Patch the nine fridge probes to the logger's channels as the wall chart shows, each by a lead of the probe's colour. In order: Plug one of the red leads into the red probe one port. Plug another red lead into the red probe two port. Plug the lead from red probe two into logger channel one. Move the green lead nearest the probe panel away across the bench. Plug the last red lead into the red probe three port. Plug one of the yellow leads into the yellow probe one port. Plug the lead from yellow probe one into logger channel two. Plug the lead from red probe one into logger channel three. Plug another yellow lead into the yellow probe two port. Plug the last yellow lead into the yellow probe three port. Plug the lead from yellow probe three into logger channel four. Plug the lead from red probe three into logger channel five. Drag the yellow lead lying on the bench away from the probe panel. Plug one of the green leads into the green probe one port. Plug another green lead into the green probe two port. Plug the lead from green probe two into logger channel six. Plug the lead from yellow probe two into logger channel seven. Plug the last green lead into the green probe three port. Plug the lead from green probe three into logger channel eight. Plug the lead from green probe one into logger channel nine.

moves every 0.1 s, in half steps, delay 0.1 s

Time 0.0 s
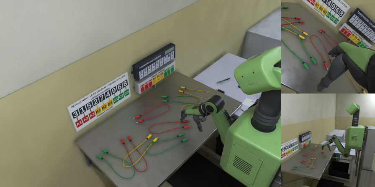C540 R548734462500600500431500573096t515488623i521606624m504606625r487607622e599741414

hold
E490503
E467511
E443520
E433523
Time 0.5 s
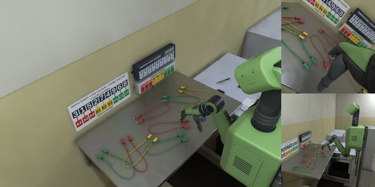C540 R547734462500600500431500572096t515488623i521606624m504606625r487607622e599741414

E446519
hold
hold
hold
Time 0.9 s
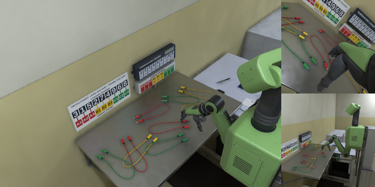C540 R548734463500600500431500572096t515488623i521606624m504606625r487607622e599741414

hold
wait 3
Rm500497500
Ri498500500m500480498r500487501
Ri496500500m501453483r500460494
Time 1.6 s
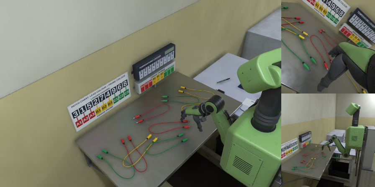C540 R548734463500600500431500572096t515488623i521606624m504600625r487603622e599741414

Ri495500500m502445459r502439468
Rm502462455r503450451
Ri498500500m501486468r503477454
Rr501496475
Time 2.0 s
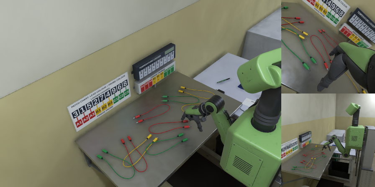C540 R548734462500600500431500572071t515488623i516604624m506544578r490540575e599741414

hold
hold
Rr500500499 B500500507
B500500523
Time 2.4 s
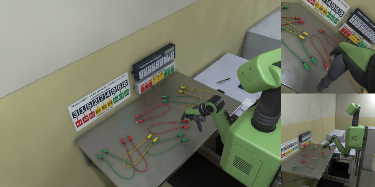C540 R547734462500600500431500572072t515488623i515605624m506544575r490540567e599741414

R498500499 B500500542
B500500554
B500500556
B500500550
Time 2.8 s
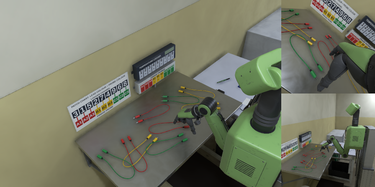C540 R533734455500600500421500562072t515488623i515606624m506544575r490540566e592741415

B500500534
B500500515
R502500501
hold
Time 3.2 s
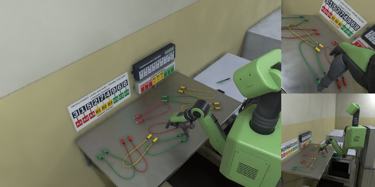C540 R528734452500600500418500557072t515488623i515606624m506544575r490540566e589741415

hold
hold
R496500502t500501500i500499500
R485500519499508502500t500509502i500491502
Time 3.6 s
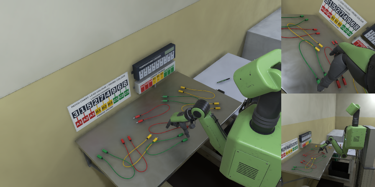C540 R528734452500600500418500557071t515488623i515605624m506544575r490540566e589741415

R470500542496516502500t500513501i500488501
R452500569495524504500t500514499i500485496
R439496589496530507500t500511495i500488492
R436494599495536511500t500511489i501487483
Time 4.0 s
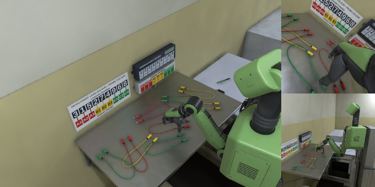C540 R519734465497600497428500569046t515505623i516586621m506544575r490540566e583738426

R435492606494538513500t501511484i501489486
R435494606493538517500t501510487i501490492
R432496606495538523500t501512492i501490498
R431500603494538527500t500510498i501489500
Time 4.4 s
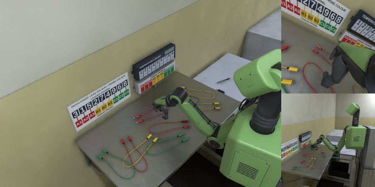C540 R504733487485599494450497586024t517518607i517572608m506544575r490540566e575731440

R433506602493536529500t501511500i500495500
R438522593494532527500t500506500i500498500
R446536577495526526500t500500499i501495498m500500499r500500499
R464546543495516518500t500497500i500497500m501500500r500501500
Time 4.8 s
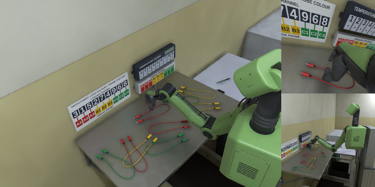C540 R489737505466594494471495596012t517528606i518566607m506544574r490540566e569726448

R483546515t500501500r500501500
R496530499m500500501r500500501
Rt500506498i501494498m500500499r500500499
R500500500t501512495i502487494m500500497r500500497
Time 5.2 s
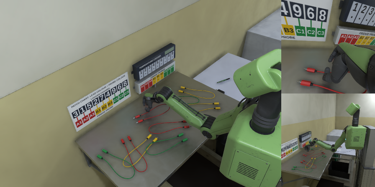C540 R487743507462592494474496596009t517529606i518563608m506544574r490540566e569726447

R500500500500500500500t501500500i500501500m500500501r500499500
R498502496t500497502m500500502r500500501
R493508481499496502500r500500502
R487516462498494503500
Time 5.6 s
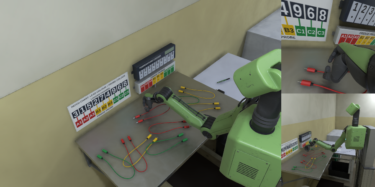C540 R486744506462592493473496596008t517531606i518563607m507544575r490540566e569727446

R479526441495490504500
R477532430492488504500
R478538442495490504500
R481542463496494502500
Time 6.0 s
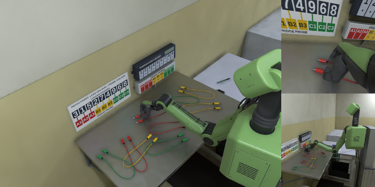C540 R482750493460591487466498594009t517530607i518564607m507544575r490540566e569731437

R489540483
R496532495
R498518499500500500500
hold
